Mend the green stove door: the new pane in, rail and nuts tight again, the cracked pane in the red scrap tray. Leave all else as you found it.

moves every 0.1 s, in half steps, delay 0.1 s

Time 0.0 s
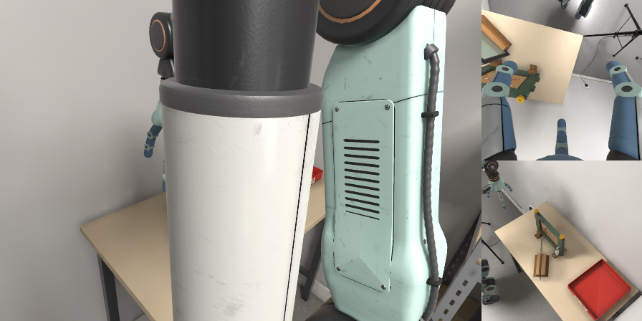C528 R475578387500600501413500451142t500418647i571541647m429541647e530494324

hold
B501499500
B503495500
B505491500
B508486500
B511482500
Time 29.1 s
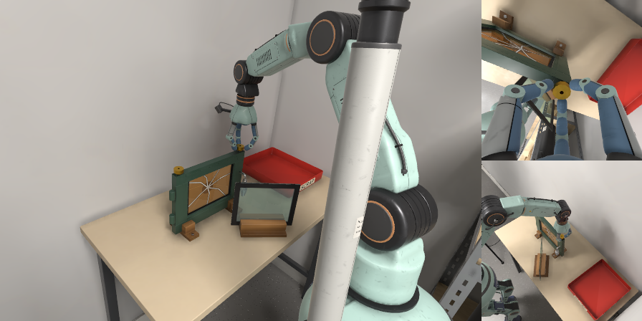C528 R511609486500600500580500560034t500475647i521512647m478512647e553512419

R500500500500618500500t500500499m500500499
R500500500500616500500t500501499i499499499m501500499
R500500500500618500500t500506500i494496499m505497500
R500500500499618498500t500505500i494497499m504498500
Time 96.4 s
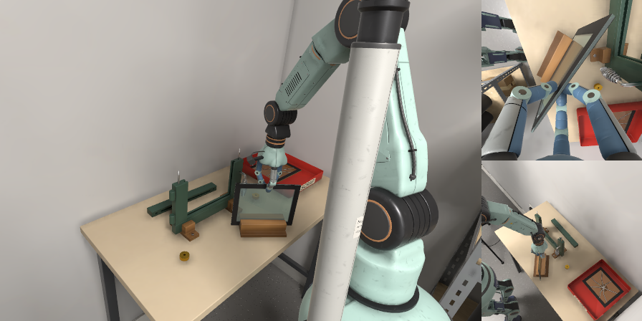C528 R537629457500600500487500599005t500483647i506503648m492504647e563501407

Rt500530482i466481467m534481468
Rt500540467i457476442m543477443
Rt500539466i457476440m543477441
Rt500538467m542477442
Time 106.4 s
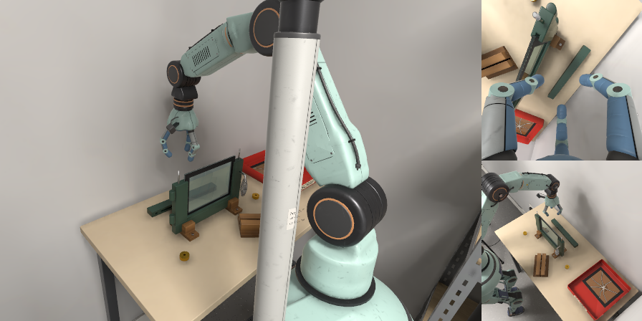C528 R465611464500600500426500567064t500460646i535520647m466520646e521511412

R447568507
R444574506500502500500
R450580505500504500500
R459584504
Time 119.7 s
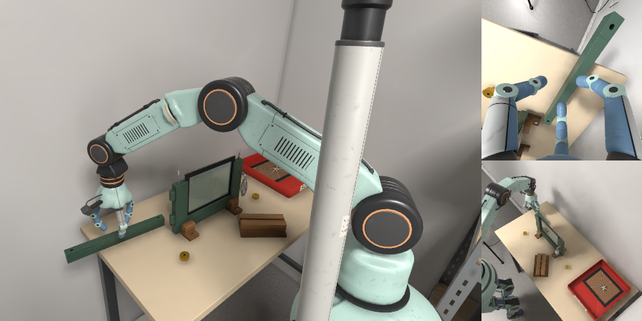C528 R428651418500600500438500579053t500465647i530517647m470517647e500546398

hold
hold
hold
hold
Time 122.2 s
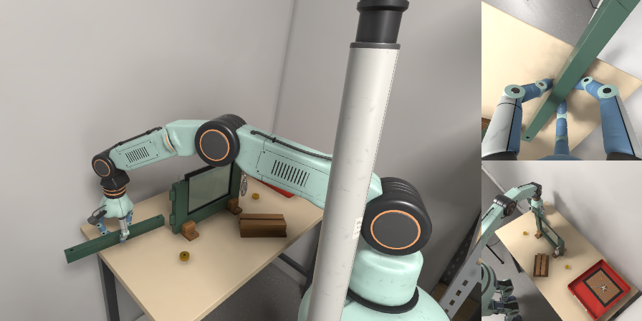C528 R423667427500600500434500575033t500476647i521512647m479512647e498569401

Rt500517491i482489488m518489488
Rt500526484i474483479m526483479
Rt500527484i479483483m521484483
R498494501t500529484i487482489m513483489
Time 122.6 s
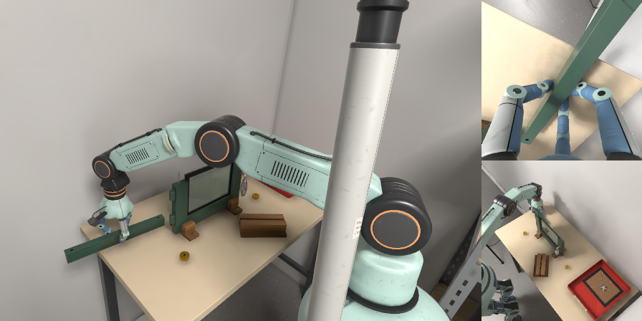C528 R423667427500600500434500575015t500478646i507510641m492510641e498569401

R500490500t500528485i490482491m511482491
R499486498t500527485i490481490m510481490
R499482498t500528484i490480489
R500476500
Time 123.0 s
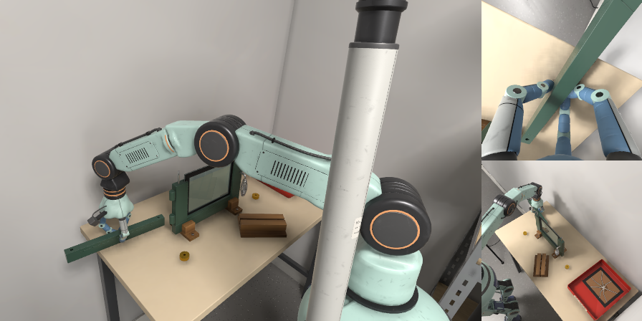C528 R423667427500600500434500575014t500478646i506510642m494510642e498569401

R500472500i491480489m509481489
hold
R502480499i492480489m507480490
Ri493480490
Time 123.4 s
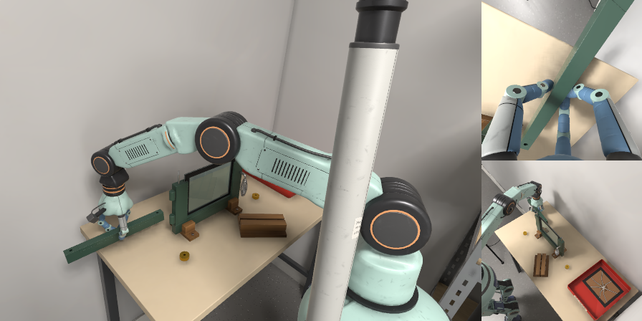C528 R423664427500600500434500575014t500477647i506509642m494509642e498567401

Rt500530483i494480490m506480491
Rt500528484i497480492m504481492
R500500500t500526486i501482495m500482495
R500508500t500525487i503483496m497483496
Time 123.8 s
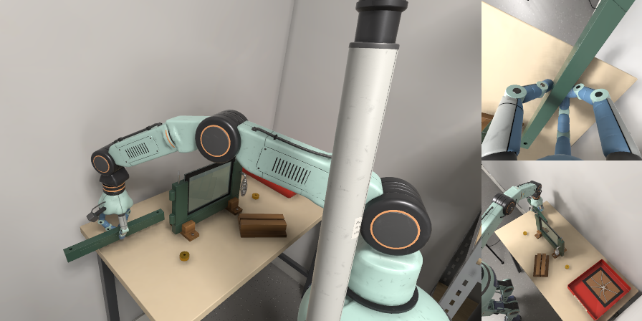C528 R423663427500600500434500575014t500477647i506509642m494509642e499566401

R502510499t500524488i504484497m496485497
R502504499t500523489i504486498m495486498
R502500499i505486498
Rt500523489i505487498m496487498
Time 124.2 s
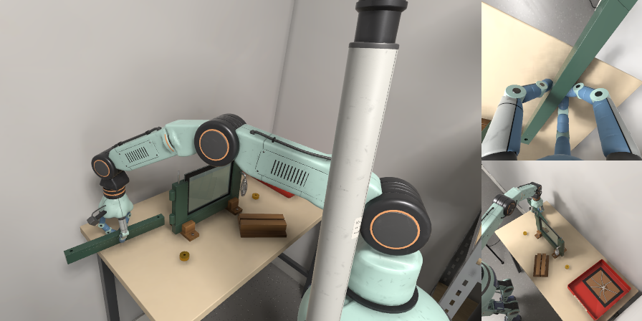C528 R423667427500600500434500575015t500476647i507508643m492508643e498568401

R500496500499500498500t500522489
Ri505488498m496488498
hold
R502494499
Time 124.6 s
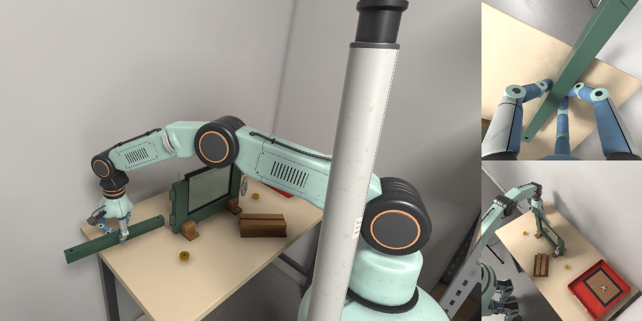C528 R423667427500600500434500575015t500476647i508508643m491508643e498569401

R502492499
R502488499
R500484500
R500480500
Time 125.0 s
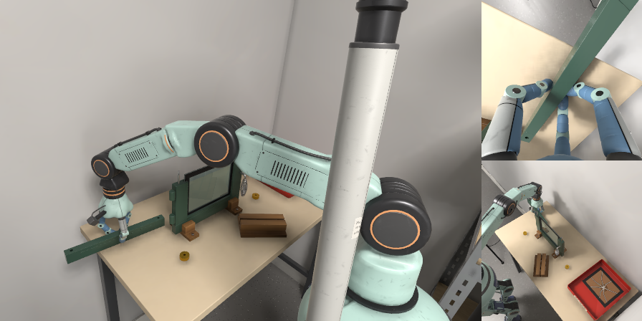C528 R423666427500600500434500575017t500476647i509508643m490508643e498569401

R500476500
R500476500
R502482499t500521490i499488497m502488496
hold
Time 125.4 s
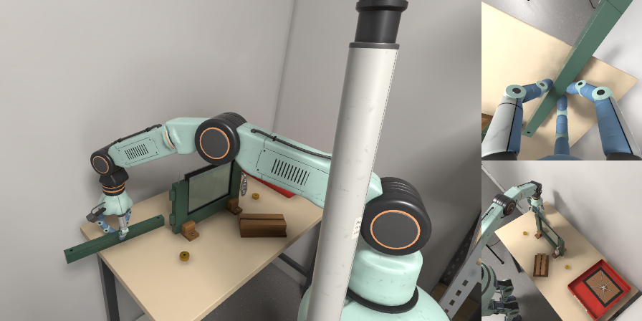C528 R423664427500600500434500575021t500476647i513508644m487508645e498567401

hold
hold
R501500502t500511496i498495498m502495498
Rt500499500i500500499m500499500
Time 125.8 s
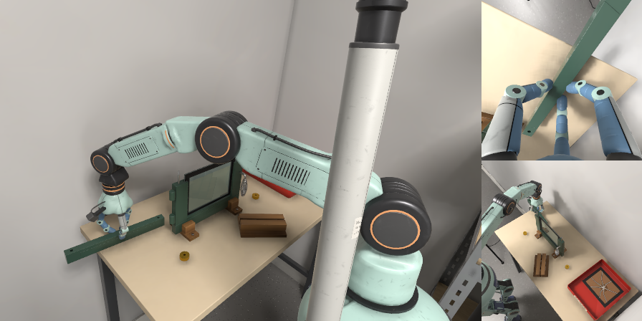C528 R423663427500600500434500575021t500476647i513508645m487508645e498566401

R502496499500500500500t500498500i502501500m498501500
Rt500496500i504501500m496501500
Rt500492499i511505500m489505500
Rt500494500i514506501m487505501
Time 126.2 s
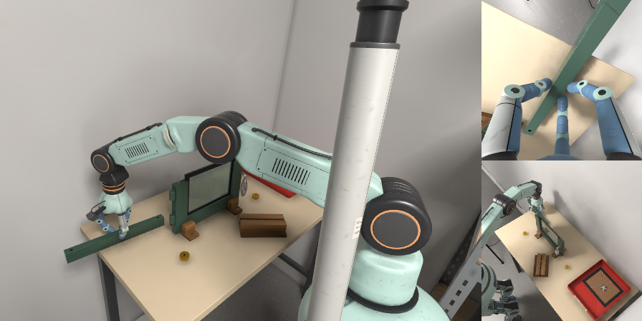C528 R423663427500600500434500575026t500473647i515511645m485511645e498566401

Rt500497499i514505501m486505501
Rt500501500i506502501m494503501
R502506499i501500501m499501501
R503516498
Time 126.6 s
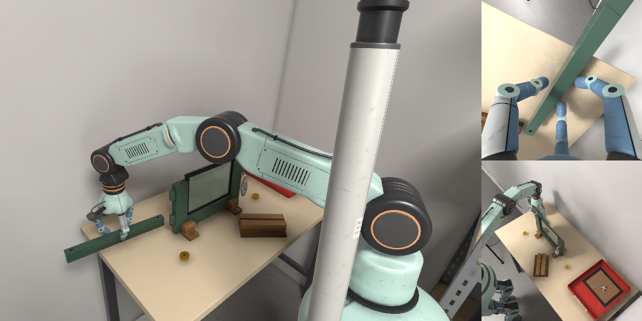C528 R423663427500600500434500575049t500468647i529516646m472516646e498566401

R503522498500502500500
R502520499i499500500
R500512500
hold
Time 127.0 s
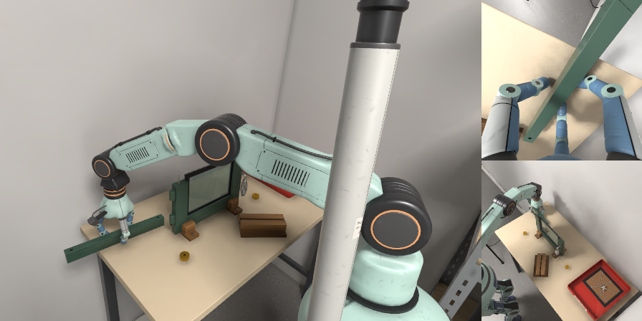C528 R424667427500600500435500576047t500469647i528516647m473516647e498568401

hold
Rt500505500i495497500m504497500
hold
Rt500506500m504497500
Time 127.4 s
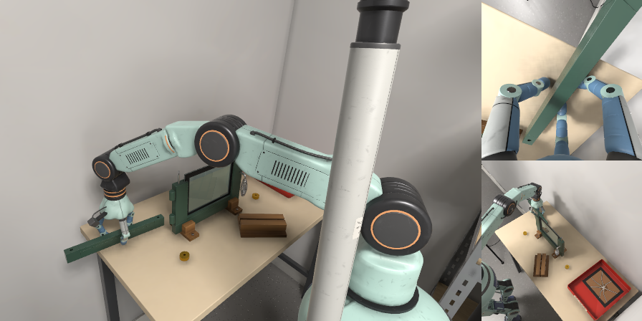C528 R424667427500600500435500576042t500472647i526515647m474515647e498569401

Rt500506500i500500499m505497500
Rt500505500i501500500m505497500
Rt500506500m505497500
Rt500503500i501500500m506496499
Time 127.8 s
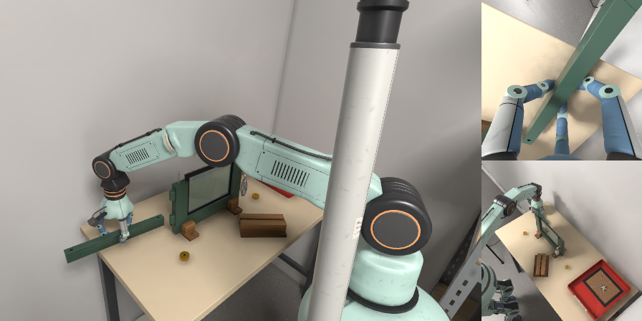C528 R424667427500600500435500576035t500478647i524515647m478514648e498569401

Rt500500499m506495499
Rm506494499
Rm506494499
Rm506494499
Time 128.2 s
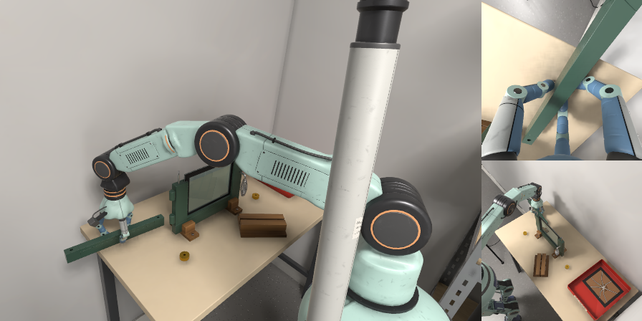C528 R424667427500600500435500576033t500478647i525515647m482513648e498569401

Rm507494498
Rm507493498
Rt500500501m507493498
Rm507492498
Rm507492498
Rt500500499m507492498
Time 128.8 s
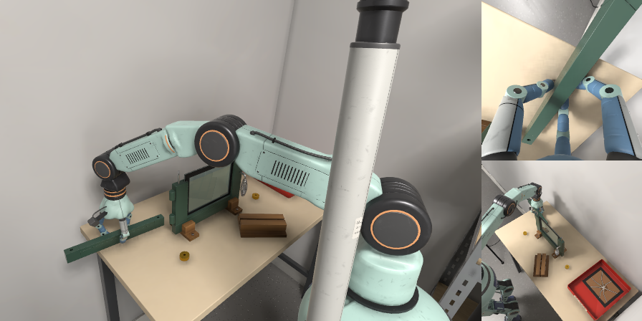C528 R424667427500600500435500576031t500477647i525515647m486512649e498569401

Rm508491498
Rm508491497
hold
Rt500519492i478487490m523482482
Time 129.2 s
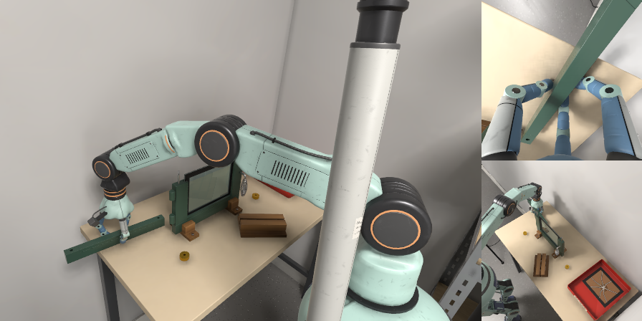C528 R424667427500600500435500576029t500476647i525515647m490510649e498569401

Rt500535479i461477471m538473460
Rt500544466i455474455m542470441
Rt500544466i468477467m534469451
Rt500542468i466477464m536470446
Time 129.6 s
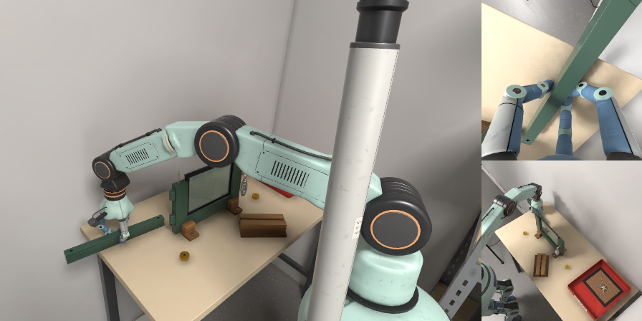C528 R424668427500600500435500576014t500479646i510510641m501509644e498569401

Rt500542469m536469447
hold
hold
hold
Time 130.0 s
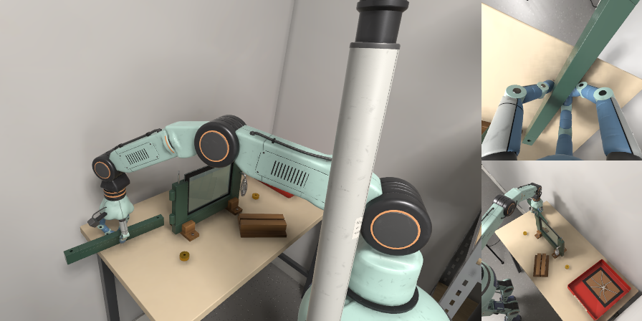C528 R424668427500600500435500576014t500479646i510510641m501509644e498569401

hold
R500496500
R500492500
R500490500
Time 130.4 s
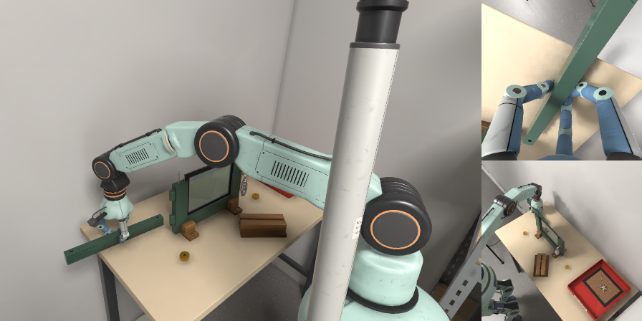C528 R424668427500600500435500576014t500479646i511510641m501509644e498569401

R500486500
R500480500
R500476500
R500476500
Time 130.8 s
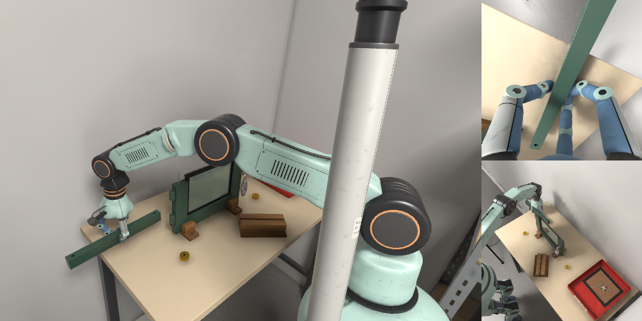C528 R424666427500600500435500576015t500479646i512509641m503509643e498568401

R502474499i464478463
R502480499
hold
hold
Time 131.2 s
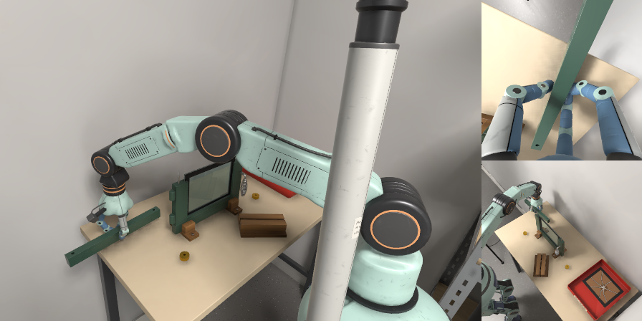C528 R424664427500600500435500576015t500479646i512509641m504509643e499566401

hold
hold
R500488500498500501500
R500484500497502502500
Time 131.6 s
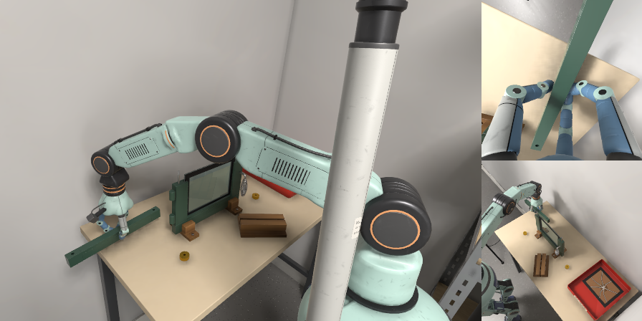C528 R424664427500600500435500576015t500479646i512509641m503509643e498566401

R502478499496504500500
R502476499496504500500
R500476500497504502500
R501478502497506502500
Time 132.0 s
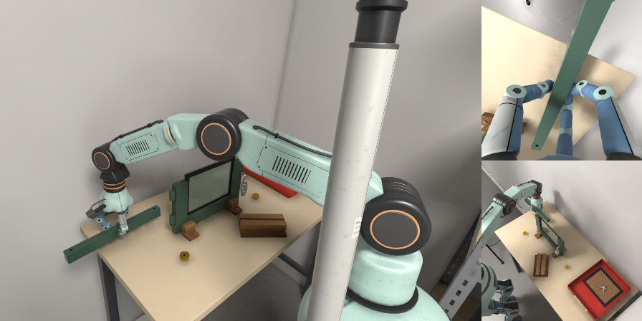C528 R424661427499600498437501577015t500479646i512509641m504509643e499565402

R503480501497504502500
R502482499497502502500
hold
hold
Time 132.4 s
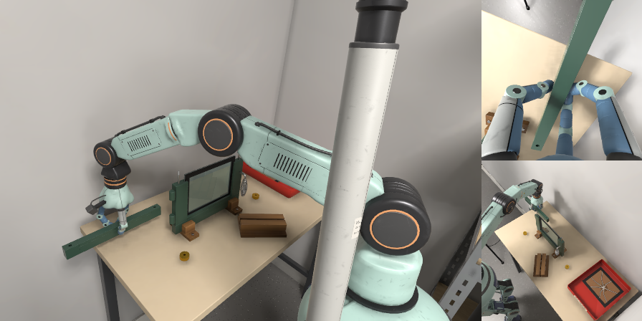C528 R424659427498600496439502579015t500479646i512509641m504509643e500563402

hold
R503478501
R502460499
R500438500
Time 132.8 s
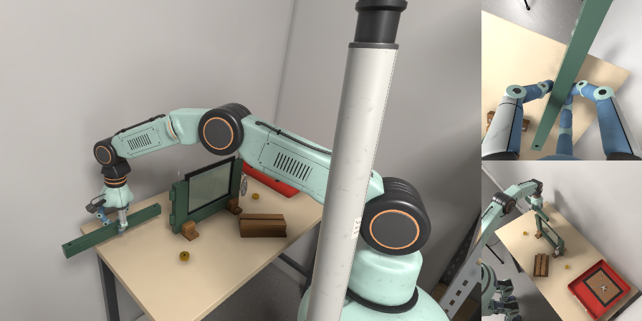C528 R424657427498600496439502579015t500479646i512509642m504509643e500562402

R500424500
R500414500
R502416499497500499500
R505416502
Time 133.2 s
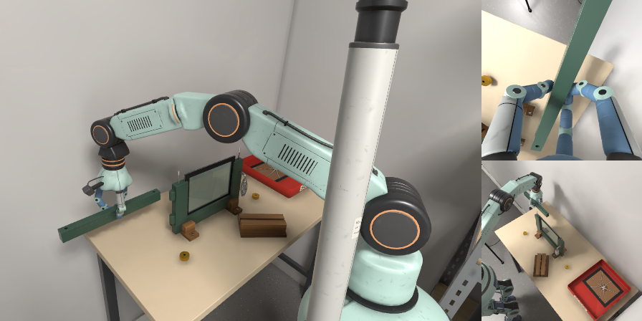C528 R423642427498600496439502579015t500479646i512509642m504509643e502554401

R506414503
R513414507
R518416508
R527420515
